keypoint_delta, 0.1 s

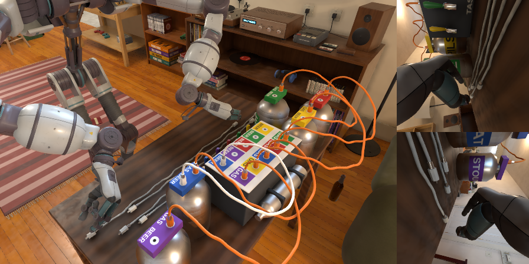R -335 710 461, -54 55 -64, 73 -8 -68, 22, tips 21 28 153, 22 87 155, 9 54 93. L 154 709 1015, 59 55 60, -75 8 66, 23, tips 21 -28 153, 22 -89 154, 9 -54 92. Base. Camera 781, -1 63 78, 100 1 0

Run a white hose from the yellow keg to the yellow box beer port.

R501533501506499494494501505t501505500i501495500m500500500 L501535499506499495493501505t500496500i501509500m500500500 B500500500
